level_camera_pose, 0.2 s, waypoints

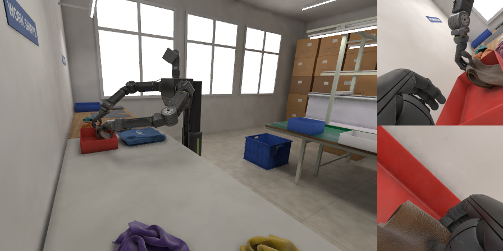R -748 404 1477, 4 100 2, -87 4 -50, 6, tips 14 34 102, 17 53 105, 4 52 105, -10 48 102, -23 49 92. L -524 352 1176, -45 81 38, 62 58 -52, 40, tips 13 -13 104, 18 -66 105, 3 -66 105, -11 -66 102, -23 -68 92. Base. Camera 514, 1 24 97, 100 -3 0
R313601619504600502413504450006t500500500i500500500m500500500r500500500l500500500 L369588544455581538562558448040t500500500i500500500m500500500r500500500l500500500 B500500500

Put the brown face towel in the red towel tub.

R311602618503600502413503450000t501512495i500489496m500495498
